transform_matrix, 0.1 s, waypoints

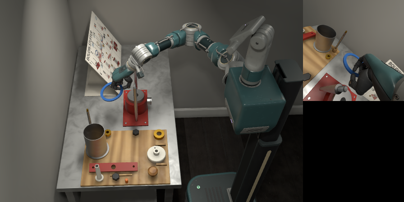R 536 -286 205, -1 -1 -100, 100 2 -1, 1, tips 17 35 106, 18 57 108, 6 45 64, -10 42 57, -22 41 52. Base. Camera 518 886 1428, -7 -66 -75, -99 11 0
matrix: -0.024 1.000 -0.006 0.536 1.000 0.024 -0.008 -0.286 -0.008 -0.006 -1.000 0.205; gripper: 0.001; thumb: 0.017 0.035 0.106; index: 0.018 0.057 0.108; middle: 0.006 0.045 0.064; ring: -0.010 0.042 0.057; little: -0.022 0.041 0.052
base: 0.000 0.000 0.000

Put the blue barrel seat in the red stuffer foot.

matrix: 0.028 1.000 -0.009 0.472 1.000 -0.028 -0.006 -0.319 -0.006 -0.009 -1.000 0.185; gripper: 0.000; thumb: 0.017 0.039 0.105; index: 0.019 0.053 0.106; ring: -0.011 0.043 0.057; little: -0.021 0.041 0.052
